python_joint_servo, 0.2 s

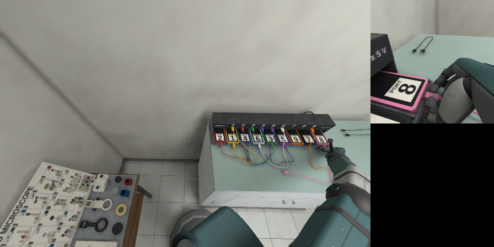R joints -6 81 45 -1 56, 884 129 17, 39 54 -74, 82 -57 2, 1, tips 16 35 106, 18 58 109, 7 45 63. Torso joints 863. Base. Head 60 55. Camera -25 233 784, 29 50 -82, 87 -50 0
arm.servo_j([-0.113, 1.420, 0.789, -0.018, 0.969])
arm.gripper.move(0.001)
arm.move_thumb(0.016, 0.035, 0.106)
arm.move_index(0.018, 0.058, 0.109)
arm.move_middle(0.007, 0.045, 0.063)
torso.move(0.863)
base.move(0.000, 0.000, 0.000)
head.move(1.046, 0.959)

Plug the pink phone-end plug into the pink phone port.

arm.servo_j([-0.121, 1.440, 0.750, 0.002, 0.970])
arm.gripper.move(0.000)
arm.move_thumb(0.020, 0.055, 0.093)
arm.move_index(0.023, 0.037, 0.094)
